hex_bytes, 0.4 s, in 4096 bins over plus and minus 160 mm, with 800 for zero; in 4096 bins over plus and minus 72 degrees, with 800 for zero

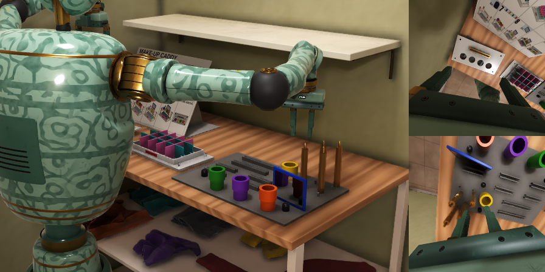R 264 510 1497, 0 100 0, -96 0 29, 34. L -405 365 2058, 0 100 0, 88 0 -47, 110. Base. Camera 685, 0 33 94, 100 1 0

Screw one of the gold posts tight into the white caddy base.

8427718358027FE7EDB10800800800800800800000800800800
